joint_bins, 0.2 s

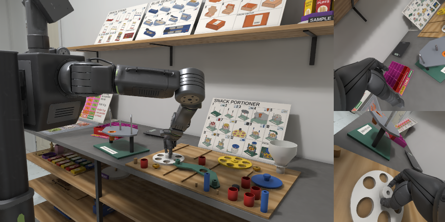R joints 88 61 -122 99 100 -21 -24, 496 -244 33, 0 0 -100, 62 78 0, 15, tips 13 18 104, 13 55 105, 5 37 59, -8 33 53, -17 33 48. L joints 120 76 -103 108 95 -66 10, 503 321 331, 0 0 -100, -92 39 0, 54, tips 13 6 104, 12 -85 105, 5 -36 62, -8 -34 55, -18 -32 50. Torso joints 753. Base. Camera -448 -795 420, 85 50 -16, 51 -86 1

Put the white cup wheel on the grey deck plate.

139 134 129 137 123 118 138 2 128 128 128 128 128 128 128 128 127 128 128 127 128 128 127 128 128 128 128 128 128 128 172 128 128 128 128 128 128 128 128 128 128 128 128 128 128 128 128 128 128 128
